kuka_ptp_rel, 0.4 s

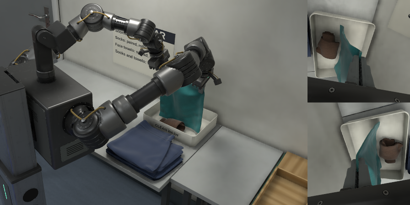R joints 119 17 -125 66 -54 30 43, 716 -193 1006, 30 21 -93, -92 -19 -34, 3. L joints 122 -4 -121 68 -60 23 86, 668 16 1016, 36 -6 -93, 92 19 35, 3. Torso joints 625. Base. Camera -449 -1092 1847, 58 61 -54, 74 -67 5

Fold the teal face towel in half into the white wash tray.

R: PTP_REL {A1 -1.70, A2 0.92, A3 0.77, A4 1.32, A5 1.71, A6 -3.24, A7 0.38}
R: GRIP(0.0)
L: PTP_REL {A1 -1.73, A2 0.49, A3 -0.08, A4 0.87, A5 1.09, A6 -2.90, A7 0.37}
L: GRIP(0.0)
